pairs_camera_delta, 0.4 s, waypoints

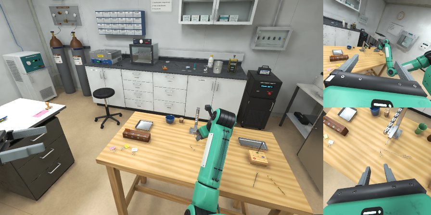R 204 149 794, -19 50 85, 90 -25 35, 40. L -322 82 416, 84 -16 52, 54 24 -81, 110. Camera 703, 0 -87 -50

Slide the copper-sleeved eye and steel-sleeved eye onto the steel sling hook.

R: position x=-18 y=+60 z=+117 rotation rx=-2.4 ry=-1.5 rz=+1.0 | L: position x=+1 y=+0 z=+0 rotation rx=+0.0 ry=+0.0 rz=+0.1
